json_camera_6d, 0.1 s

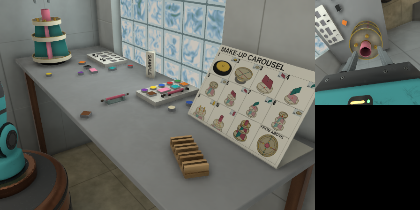R -614 -553 1562, 0 90 43, -88 20 -42, 58. Base. Camera 516, 0 -90 -43
{"arm": {"position": [-0.614, -0.553, 1.562], "rotation": [0.470, 0.377, -0.798, -0.883, 0.201, -0.424], "gripper": 0.058}, "base": [0.000, 0.000, 0.000]}

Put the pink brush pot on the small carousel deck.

{"arm": {"position": [-0.618, -0.550, 1.525], "rotation": [0.470, 0.378, -0.798, -0.883, 0.201, -0.424], "gripper": 0.058}, "base": [0.000, 0.000, 0.000]}
